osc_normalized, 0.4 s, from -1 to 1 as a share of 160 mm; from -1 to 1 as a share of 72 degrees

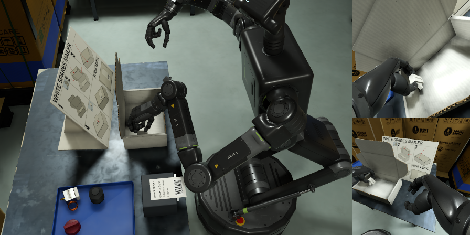R 413 -286 961, 0 58 -82, 100 0 0, 29, tips 15 25 124, 24 69 125, 6 69 125, -10 40 66, -21 39 60. L 508 40 827, 11 15 -98, -99 7 -10, 21, tips 15 -30 124, 23 -66 125, 6 -66 124, -10 -41 59, -21 -40 54. Base. Camera 467 879 1852, -7 -65 -76, -99 10 0

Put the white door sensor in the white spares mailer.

[0.000, 0.003, 0.001, 0.000, 0.000, 0.000, 0.38, 0.000, 0.000, 0.000, 0.000, 0.000, 0.000, 0.000, 0.000, 0.000, 0.000, 0.000, 0.000, 0.000, 0.000, 0.000, -0.001, -0.040, -0.003, -0.044, 0.005, 0.000, 0.86, -0.002, -0.008, 0.000, 0.000, 0.000, 0.000, 0.000, 0.000, 0.000, 0.000, -0.004, -0.008, -0.001, -0.001, -0.006, 0.000, 0.000, 0.000]
